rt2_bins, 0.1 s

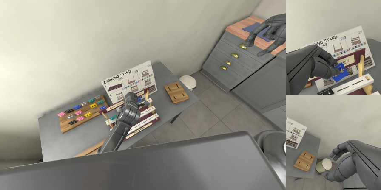R 359 -401 1371, 0 0 -100, 100 0 0, 36, tips 13 15 104, 20 63 105, 5 63 105, -9 34 56, -18 32 50. L 416 -16 1039, 31 -37 -88, -90 -41 -14, 0, tips 13 -34 105, 19 -45 105, 5 -43 106, -9 -35 48, -18 -34 44. Base. Camera 118 -13 1575, 51 -7 -86, -14 -99 0

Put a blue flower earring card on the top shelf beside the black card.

0 128 128 128 128 128 128 141 128 128 128 128 128 128 128 128 128 128 128 128 128 128 128 128 128 120 129 128 129 255 128 128 128 128 128 128 128 128 128 128 128 128 128 128 128 128 128 128
